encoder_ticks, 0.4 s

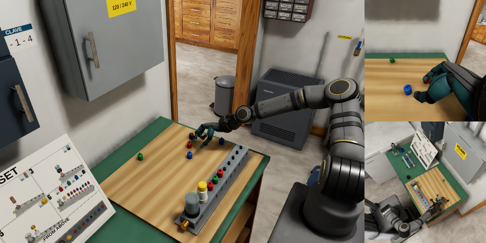R joints 81 63 65 107 -30 10 17, 548 -107 885, 23 64 -73, 93 -38 -4, 20, tips 13 17 104, 13 62 105, 5 37 62. Torso joints 531. Base. Camera 113 639 1579, 47 -68 -57, -83 -55 -2
2974,2764,2788,3265,1706,2161,2241,20,13,17,104,13,62,105,5,37,62,531,0,0,2048

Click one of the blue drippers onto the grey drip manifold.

2957,2753,2774,3273,1709,2136,2252,19,13,17,104,13,61,105,5,37,63,531,0,0,2048
